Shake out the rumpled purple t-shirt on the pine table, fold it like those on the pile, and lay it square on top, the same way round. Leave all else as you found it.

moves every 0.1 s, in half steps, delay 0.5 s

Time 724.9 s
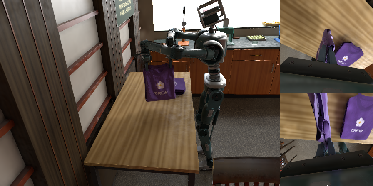C528 R551668678500600500486500599009e567616751 L502669670501600500484500599008e555618617

hold
R502498501 L501498498500498500500
R507494508500492500500 L511494493500490500500
R512488514500486500500 L521490489500484500500
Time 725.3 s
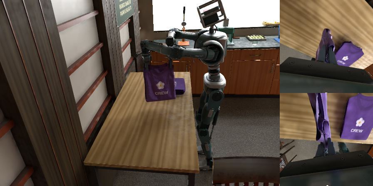C528 R551668678500600500486500599009e567616751 L502668670501600500484500599008e555618617

R513486515500482500500 L527486488500482500500
R513486515500482500500 L527486488500480500500
R513488515500482500500 L525486487500480500500
R513488515501482498500 L525486487500480500500
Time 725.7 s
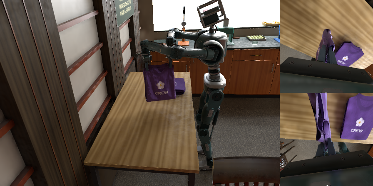C528 R551668678500600500486500599009e567616751 L502668670501600500484500599008e555618617

R514486518501482498500 L525486487500480500500
R514486518500482500500 L527488485500480500500
R513486515500484500500 L528488487501480498500
R513486515500484500500 L527486488501480498500e516488482
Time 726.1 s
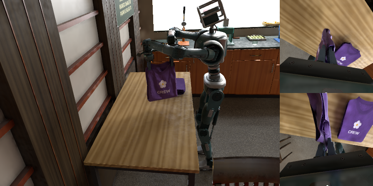C528 R554665681500600500474500596009e567614755 L508666668500600500471500596008e558617612

R512488517500482500500 L525486487498480499500
R514488518500482500500 L525488487498482499500
R515486517500482500500 L525488487500482500500
R513488515501482498500 L527486488500480500500
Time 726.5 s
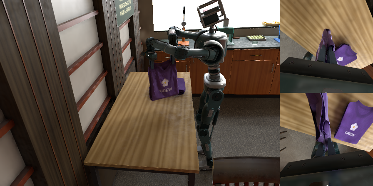C528 R557663685500600500461500592009e567613759 L514663665500600500456500590008e561616607

R513492515501484498500 L532490492500480500500
R515494517500484500500 L538496497500482500500
R514496518500484500500e504492518 L540496498500482500500
R514498518500484500500e504494518 L538496500500482500500
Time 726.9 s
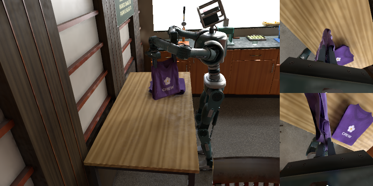C528 R559660689500600500449500586009e567613763 L519660662500600500444500583008e565614602

R515498517500484500500 L538496500500482497500
R515496517500484500500 L540496498500482497500
R515496517501484498500 L540496498500482500500
R515496517501484498500 L538496500500482500500
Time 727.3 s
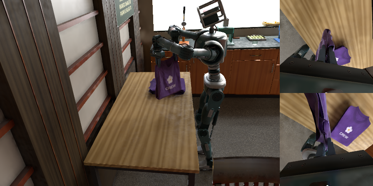C528 R563658693500600500438500579009e568612766 L527658660500600500432500574008e569613598

R515496517500484500500 L538496500500480500500
R514496518500484500500 L538496500500480500500
R514496518500484500500 L540496498500482500500e517492488
R515496517500484500500 L540498498501482498500
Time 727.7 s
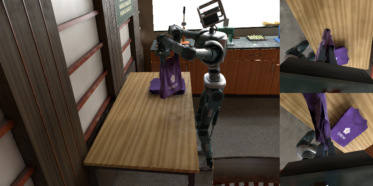C528 R566657697500600500429500571009e568612770 L535657660501600500423500563008e572613595

R515496517500484500500 L538498500501482498500
R513498515500486500500 L534496499500484500500
R508498509 L521496499498490499500
hold
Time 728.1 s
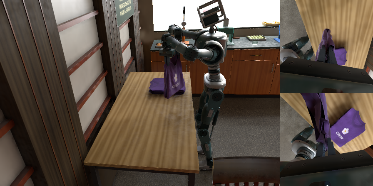C528 R569656701500600500420500560009e569612775 L545657660500600500413500550008e576612591

R500500500501498498500
hold
hold
hold
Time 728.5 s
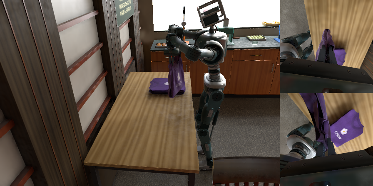C528 R572656704500600500414500552009e569613777 L553656659500600501408500540008e579612589

hold
hold
hold
hold
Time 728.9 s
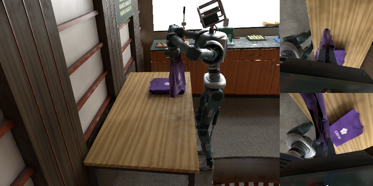C528 R573656704501600500414500551009e569613777 L553656659501600500408501538008e579612589

R500500500499500502500
hold
hold
hold
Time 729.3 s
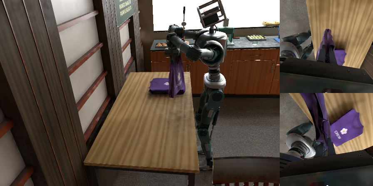C528 R573656704501600500414500551009e569613777 L553656659501600500408501538008e579612589

hold
hold
hold
hold
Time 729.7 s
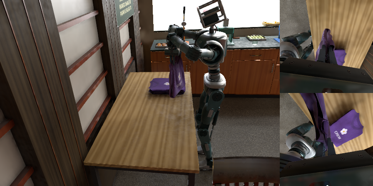C528 R573656704500600500414500551009e569613778 L553656659501600500408501538008e579612589

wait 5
B500498501
B499492503
B497484506
B496478509
R502498504 B496475511
B496477510
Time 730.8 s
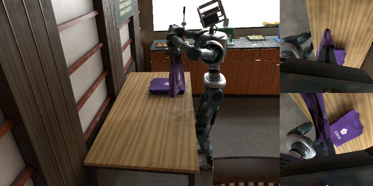C528 R573656704500600500414500551009e569613778 L553656659501600500408501538008e579612589

B497484507
hold
B500499501
hold
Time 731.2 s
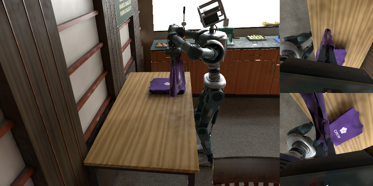C528 R574656709500600500413500549009e570613782 L556656664501600500407501537008e583612594

B500499500
B500497501
L502500501 B499495502
B499495502
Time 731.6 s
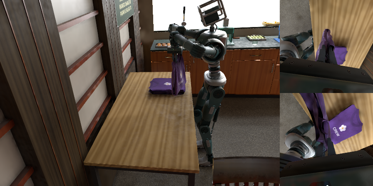C528 R577656715500600499412500547009e571613788 L560656669501600500406500535008e587612600

B499494502
B499494503
B499493503
B499492503
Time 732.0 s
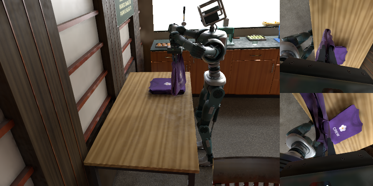C528 R577656715500600500412500547009e570613788 L559656669501600500406500535008e587612600

B498492504
B498491504
B498491504
B499491504
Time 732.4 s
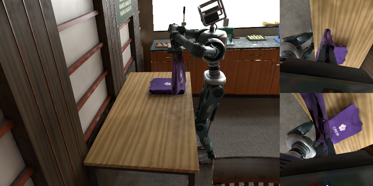C528 R577656717500600500412500547009e571613790 L561656671501600500406501534008e589612602

B499490504
B498489504
B498490504
B498490504
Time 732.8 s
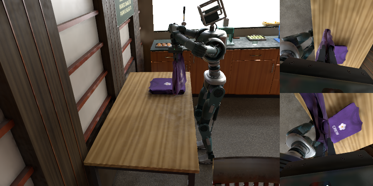C528 R579656720500600500411500546009e571613793 L562656673501600500406501533008e592612605

B498490505
B498490505
B499490504
B499490504
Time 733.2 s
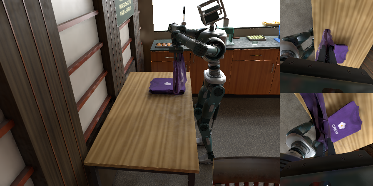C528 R579656723500600500410500545009e571613796 L564656677501600500405501532008e594612608

B498490504
B498491504
B499491504
B499492503
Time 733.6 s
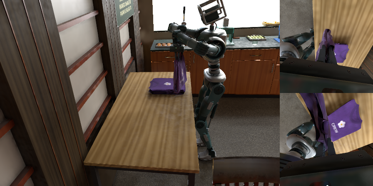C528 R581656726500600500410500543009e571613799 L566656680501600500405501530008e597612612

B499492503
B499493503
B499494503
B499495502
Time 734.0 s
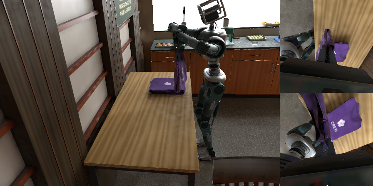C528 R582656730500600500409500542009e571613802 L567656683501600500404501529008e599612616

B499495502
B499496502
B499497501
hold
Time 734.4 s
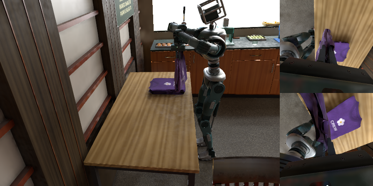C528 R583656733500600500409500541009e571613805 L569656686501600500404501528008e601612619

B500499501
hold
hold
hold
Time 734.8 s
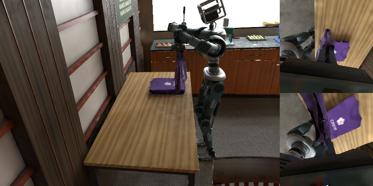C528 R583656734500600500409500541009e571613807 L569656687501600500404501528008e602612620

hold
hold
hold
hold
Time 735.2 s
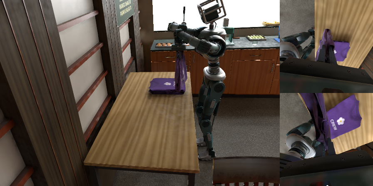C528 R583656735500600500409500540009e571613807 L570656688501600500404501527008e603612621

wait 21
R502500517 L508500516500498500500
R504500534500498500500 L517500531500496500500
R503498541 L519498538500494500500
R503498541500496500500 L517496536500494500500
R505500539 L517498536500496500500
R505500539501498498500 L519500538500496500500
R505500539501498498500 L519498538500494500500
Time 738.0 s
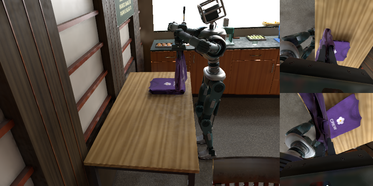C528 R584656737500600500408500540009e572613808 L571656690501600500404500527008e602612621

R503500538 L518498535
R505498539500496500500 L518498535500496500500
R506498538 L518498535500494500500
R505502532 L514500531
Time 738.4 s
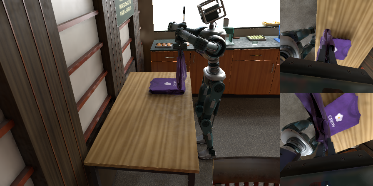C528 R584656746500600500408500538009e573615817 L575656698500600500403500523008e598608626

R502504527500498500500e513500525 L511504524502498501500
R501504524502496501500 L511506521502498501500
R504504524 L513504523500498500500e491484521
R503504525500498500500 L511504524500498500500
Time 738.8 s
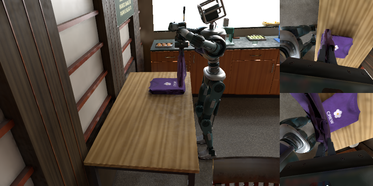C528 R585656755500600500407500537009e575616826 L579656706500600500402500520008e593604631

R503504525 L511504524
R503504525500496500500 L511504524500498500500
R504504524 L511504524
R503504525501498498500 L511504524501498498500e503470525
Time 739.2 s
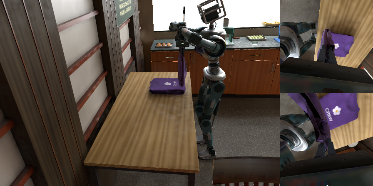C528 R586656761500600500406500535009e578617832 L582656712500600500402500518008e590602636

R504504524501498498500 L511504521501498498500e515454527
R503502515500498500500 L506500512500498500500e512468517
hold
L500500500
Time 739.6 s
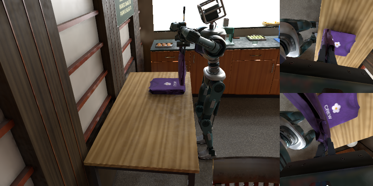C528 R587658766500600500406500533009e580619838 L584657717500600500401500517008e588599642

hold
hold
hold
hold
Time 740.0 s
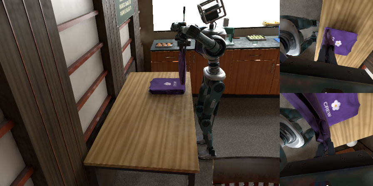C528 R588658771500600500405500532009e583621843 L586658721500600500401500516008e589592646

hold
hold
hold
hold
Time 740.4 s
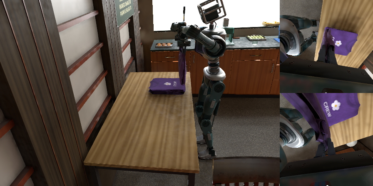C528 R588658770500600500405500532009e583621843 L586658721500600500401500516008e589592647

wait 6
R498510499 L498512499
R500522497 L497524498
R500528497 L495528496e497504500
R497526498 L495526496e499500502
R497526498 L496524499e498500503
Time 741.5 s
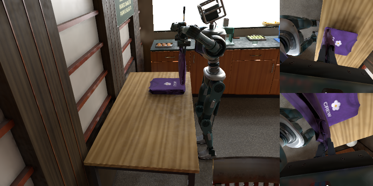C528 R588658770500600500405500532009e583621843 L586658721500600500401500516008e589592647

R500526497 L496526499e496500505
R496522499 L493522499
R489516501499502502500 L489516501
R488514503 L486514502500500503500
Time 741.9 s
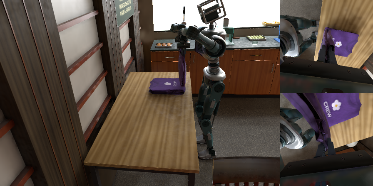C528 R587663770500600500405500532009e582623842 L585663720500600500401500516008e588593647

R490514503500502500500 L485514503
R490514503500504500500 L485514503500500500500
R488514503500504500500 L483516502
R483514502500504500500 L480516502
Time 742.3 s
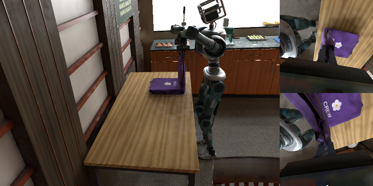C528 R586668770500600500405500533009e582626842 L584668720500600500401500516008e587593648

R479516504500504500500 L476516504
R478518506500506503500 L473516505
R479516504500506503500 L473516505
R479516504499506502500 L473516505
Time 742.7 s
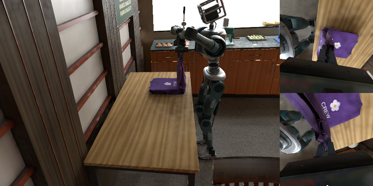C528 R584672770500600500406500535009e582628843 L580672721500600500401500516008e585595649

R476518504499506502500 L473518505
R476518504500506503500 L471520505
R473518505502506501500 L471520505
R472520503500506500500 L471520505
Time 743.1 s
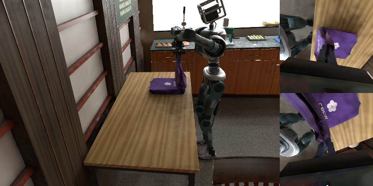C528 R579675771499600500408499539009e583631844 L575675722500600500401500516008e582598650

R472522503499506502500 L468520505
R472520506500506503500e502502501 L468520505
R472520506500506503500 L469520507
R471520505499508502500 L468522505
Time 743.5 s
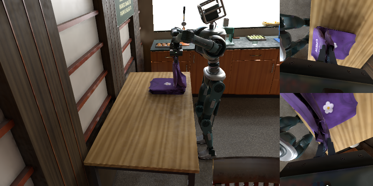C528 R574679772498600500410498543009e583633845 L569680723500600500401500516008e580601652

R473518505500508500500 L471520505e490508515
R485512503 L483512502
hold
hold
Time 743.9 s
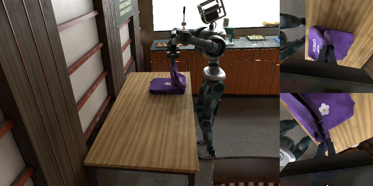C528 R568684773497600500412497548009e584635845 L562684724500600500401500516008e577604654

hold
hold
R486510502499504502500 L488510503
R475522503499506502500 L473522505
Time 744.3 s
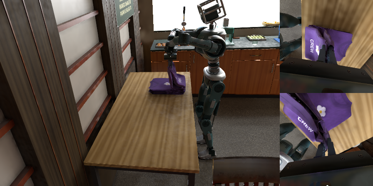C528 R563688774497600501414497551009e584637845 L557688725500600500401500516008e575606657

R471528505500506500500 L467528507
R471528505499506502500 L467528507
R471528505500508503500 L468528505
R473526505500508503500 L469528504
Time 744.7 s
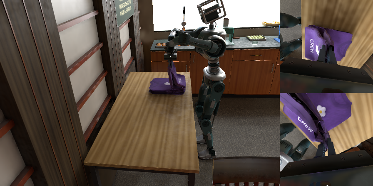C528 R563688774496600500414497551009e584637845 L557688725500600500401500516008e575606656

R472526503500506503500 L468526505
R471528505499506502500 L468526505
R471530505499506502500 L471530505
R472532503500506503500 L471532505
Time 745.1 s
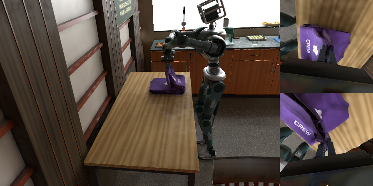C528 R556694775496600500417496556009e584640845 L549694726500600500401500516008e572610659

R471530505500506503500 L471532505
R471530505500506503500 L471532505e491518521
R471532505500506503500 L471532505
R472532503500506503500 L472532506
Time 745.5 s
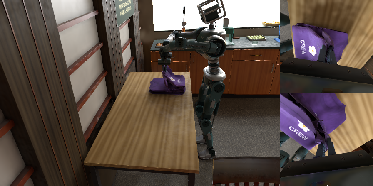C528 R550700776495600500420496560009e583642844 L543700727500600500401500516008e570615663

R471532505500506503500 L471532505
R471530505499506504500 L471530505
R475526503498506503500 L476528504
R482524504499506502500 L482524504
